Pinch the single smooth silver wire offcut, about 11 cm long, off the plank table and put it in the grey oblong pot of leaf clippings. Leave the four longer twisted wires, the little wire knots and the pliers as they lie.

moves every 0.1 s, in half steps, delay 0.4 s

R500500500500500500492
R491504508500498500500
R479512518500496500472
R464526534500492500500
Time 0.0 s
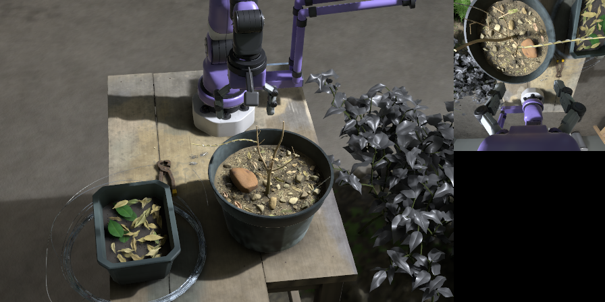C544 R510735514500600500401500488082

R448544550500486500460
R442558555500484500460
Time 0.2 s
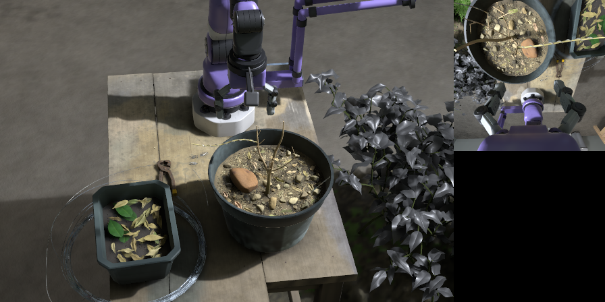C544 R510735514500600500401500487082

R445570552502484501460
R454580546504484501460
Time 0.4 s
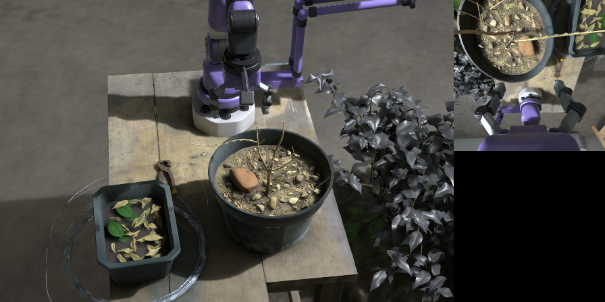C544 R507737516500600500401500485082

R460586540505484504474
R467592531505482504500
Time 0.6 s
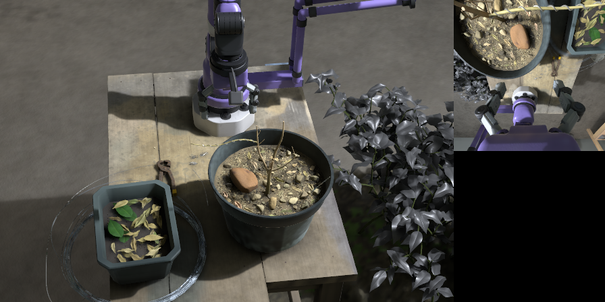C544 R500743522500600499402500480076

R473598525505482504500
R481600521505484504500
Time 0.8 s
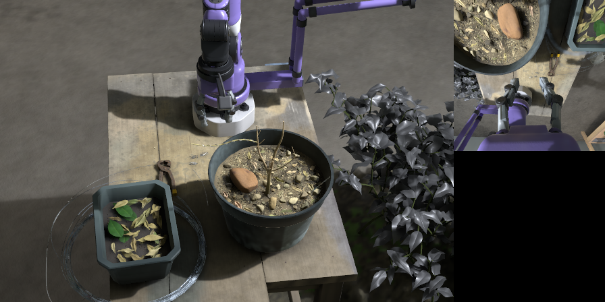C544 R495752528501600500404501474035

R484602516505484504500
R491592510503488503500
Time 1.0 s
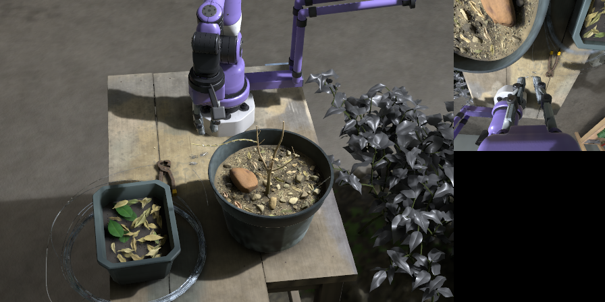C544 R491762532500600502405500468019

R494580504503494503500
R497560503
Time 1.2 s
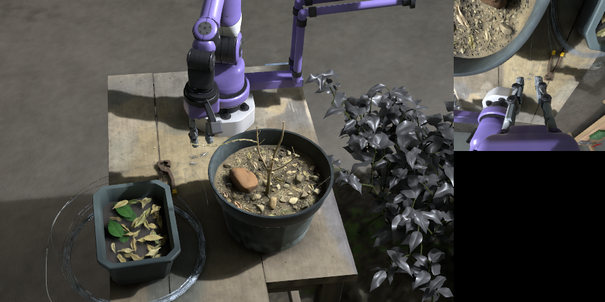C544 R488773535499600504408500461020

R499536502500500500500
R500518500
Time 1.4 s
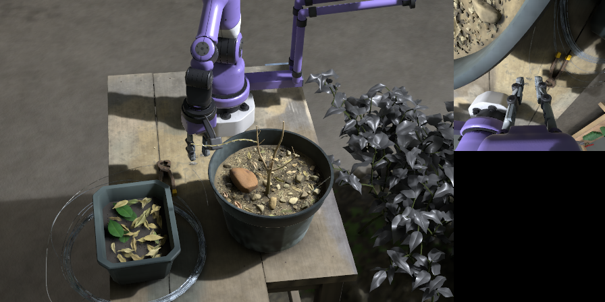C544 R487784536498600506410500456020

hold
hold
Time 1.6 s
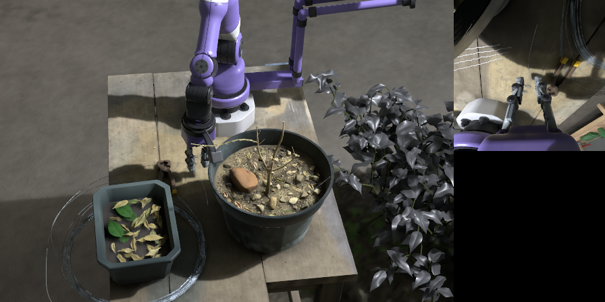C544 R486792537497600507411500455020

R500500500500500500493
R500502500
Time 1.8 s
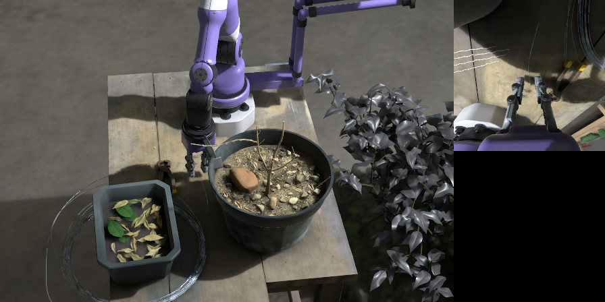C544 R486795537497600507411500455020

R500506500
R500508500
R500510500
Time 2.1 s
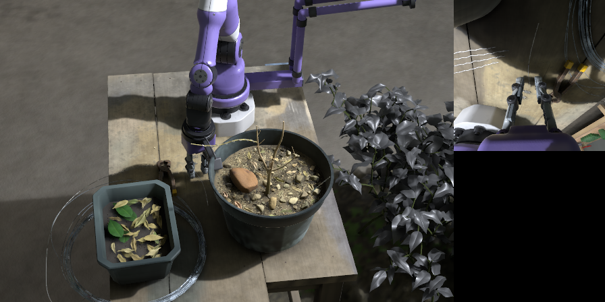C544 R486796537497600507411500455020

R500508500
R500506500
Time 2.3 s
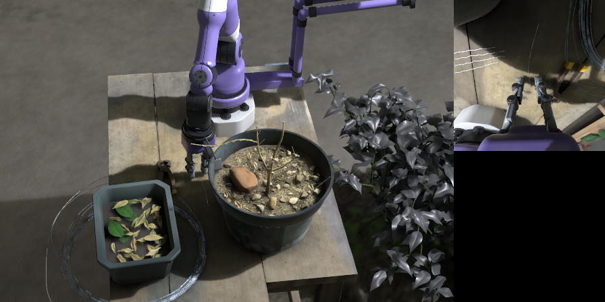C544 R486796537497600507411500455016

R501506498
R500500500
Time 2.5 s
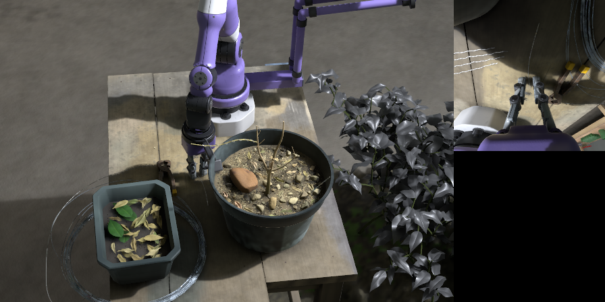C544 R486797537497600507411500455013

hold
hold
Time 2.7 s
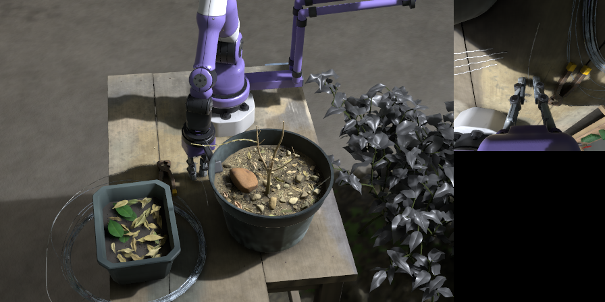C544 R486798537497600507411500455013

hold
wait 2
R501504498
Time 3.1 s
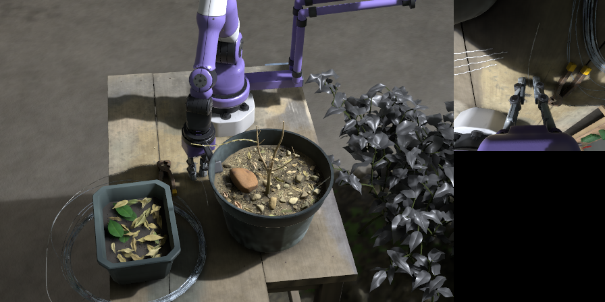C544 R486798537497600507411500455013

R501506498
hold
R500506500500500500494
R500506500500500500494
R500506500500500500494
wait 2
R500506500500500500495
hold
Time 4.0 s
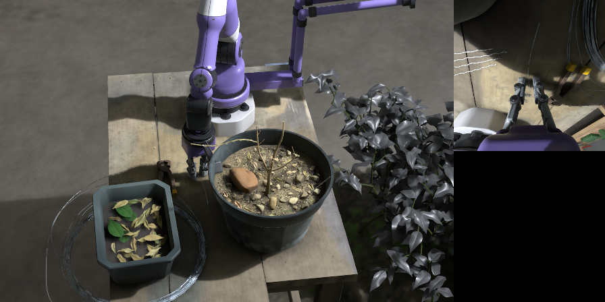C544 R486798537497600507411500455013

hold
hold
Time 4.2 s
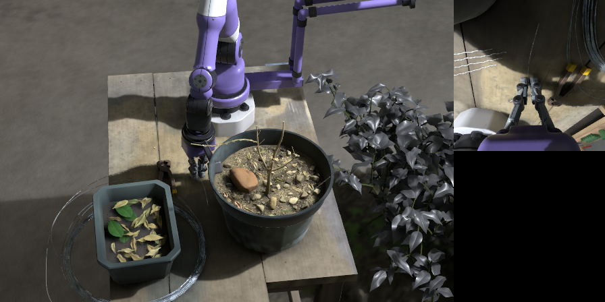C544 R486798537497600507411500455004

hold
hold
R502508501
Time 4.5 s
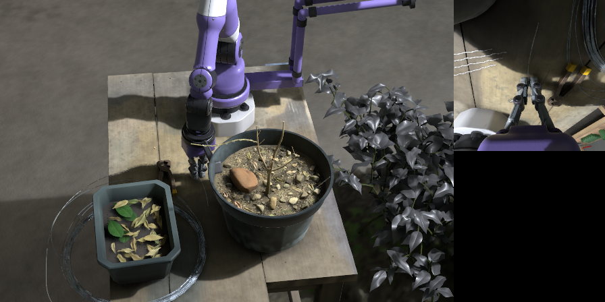C544 R486798537497600507411500455004

R502510501
R500512500
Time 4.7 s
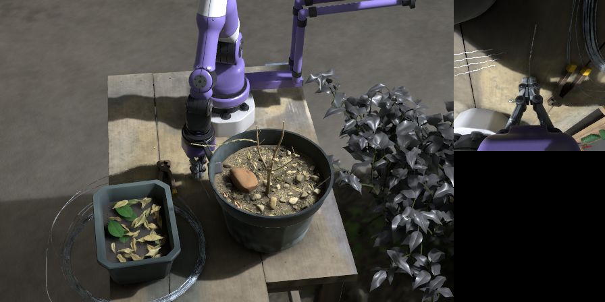C544 R486798537497600507411500455000

R500510500
R502500501
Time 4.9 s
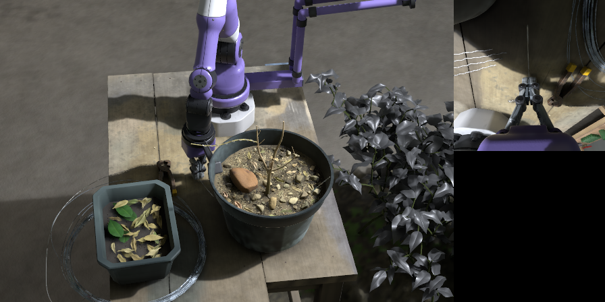C544 R486798537497600507411500455000

R502484501
R500454500
R498432499
R500430500
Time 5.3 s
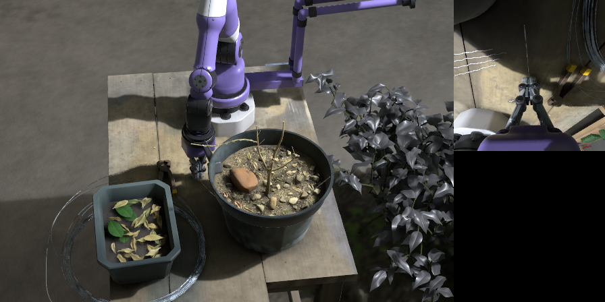C544 R486798537497600507411500455000

R500438500
R500464500
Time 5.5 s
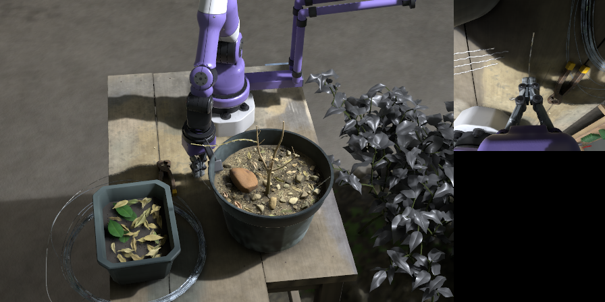C544 R486795537497600507411500455000

hold
hold
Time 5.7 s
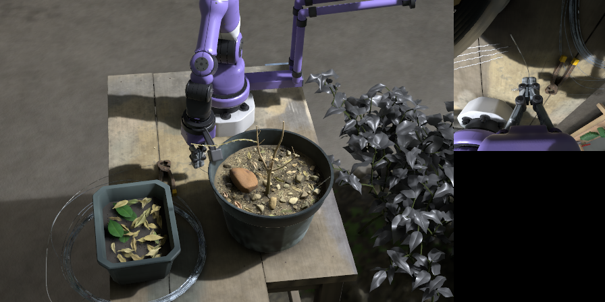C544 R486787537497600506411500455000

hold
hold
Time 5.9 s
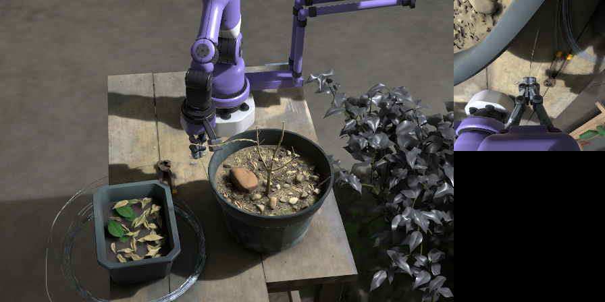C544 R486781537497600506411500455000

hold
hold
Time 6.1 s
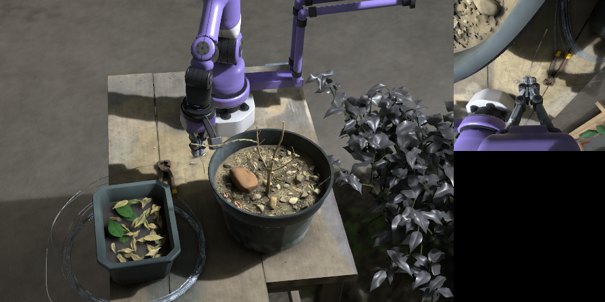C544 R486781537497600507411500455000

hold
hold
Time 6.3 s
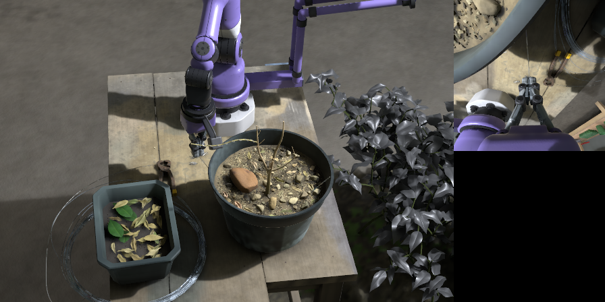C544 R486781537497600507411500455000

hold
hold
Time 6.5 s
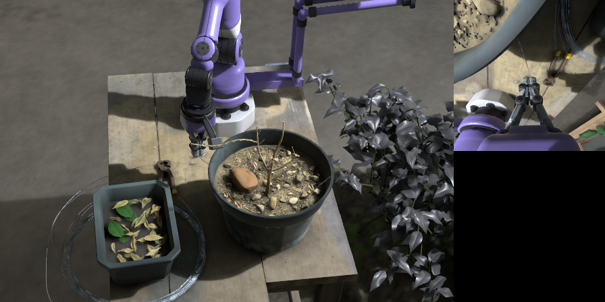C544 R486781537497600507411500455000

hold
hold
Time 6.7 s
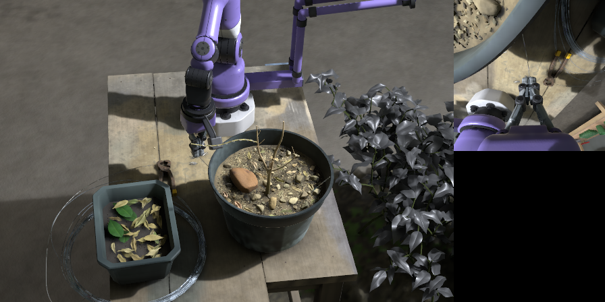C544 R486781537497600507411500455000

hold
hold
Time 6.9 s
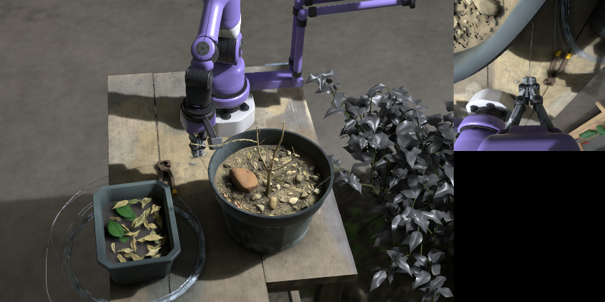C544 R486781537497600507411500455000

hold
hold
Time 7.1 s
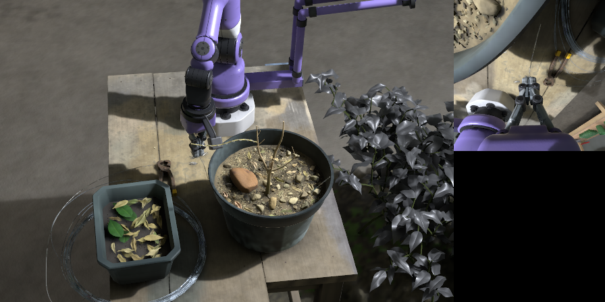C544 R486781537497600507411500455000

hold
hold
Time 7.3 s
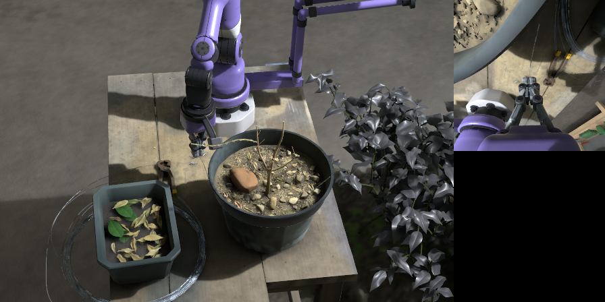C544 R486781537497600507411500455000

hold
hold
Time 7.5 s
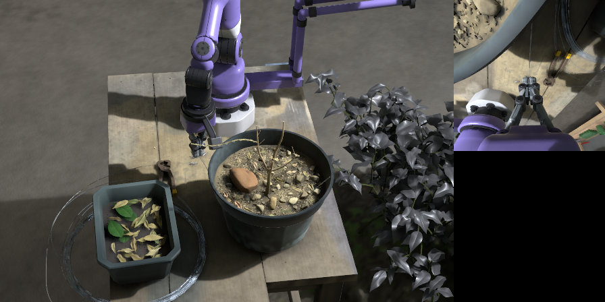C544 R486781537497600507411500455000

hold
hold
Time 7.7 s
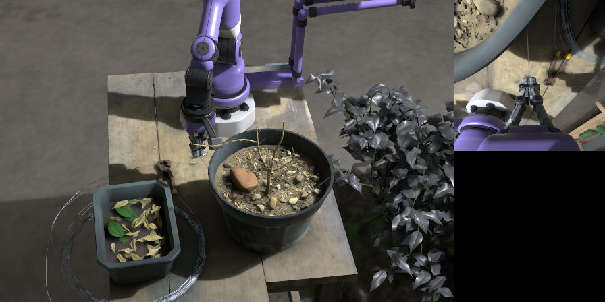C544 R486781537497600507411500455000

hold
hold
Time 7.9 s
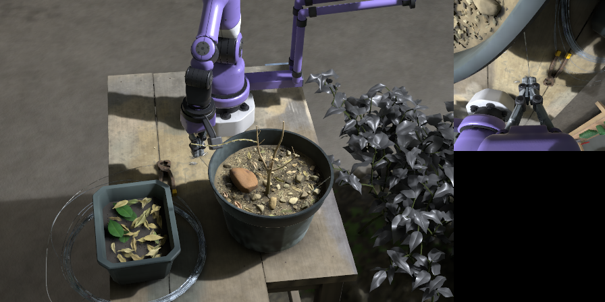C544 R486781537497600507411500455000

hold
hold
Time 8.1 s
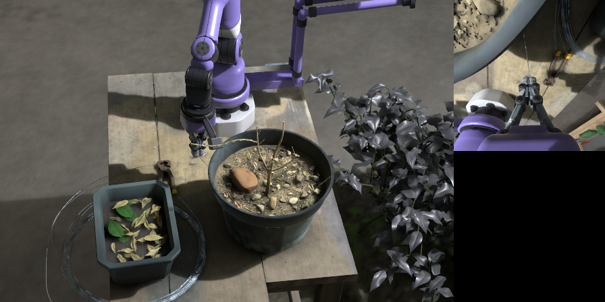C544 R486781537497600507411500455000

hold
hold
